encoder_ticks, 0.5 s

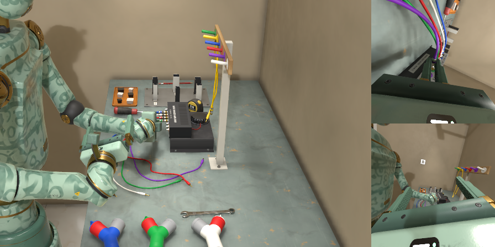R joints 65 84 -80 108 -8 81 -165, 388 -257 1136, 7 96 26, 91 -17 39, 110. L joints 29 2 -31 78 -8 -134 55, 509 290 856, 24 90 -35, 0 36 93, 10. Torso joints 331. Base. Camera 506 -1424 1759, 6 88 -46, 100 -5 3
2792,3005,1138,3282,1961,2969,170,110,2377,2072,1701,2933,1960,523,2673,10,331,0,0,2048

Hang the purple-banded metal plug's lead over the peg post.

2792,3005,1137,3283,1961,2969,170,110,2363,2103,1656,3003,1959,511,2605,0,331,0,0,2048
